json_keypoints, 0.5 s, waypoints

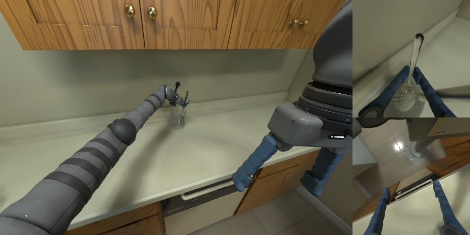R 267 -164 304, 0 0 -100, -7 100 0, 124. L 899 58 170, 70 -38 -61, -53 -85 -7, 11. Camera 109 12 536, 85 11 -52, 13 -99 0
{"right": {"points": [266.7, -164.1, 424.1, 271.9, -235.7, 303.9, 261.4, -92.1, 304.2]}, "left": {"points": [815.8, 104.2, 242.8, 891.2, 45.2, 168.9, 907.6, 71.3, 171.2]}}

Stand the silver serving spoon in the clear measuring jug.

{"right": {"points": [267.6, -163.9, 424.0, 272.7, -235.5, 303.8, 262.3, -91.8, 304.2]}, "left": {"points": [814.7, 104.6, 241.7, 885.5, 36.2, 168.3, 913.0, 80.2, 172.3]}}
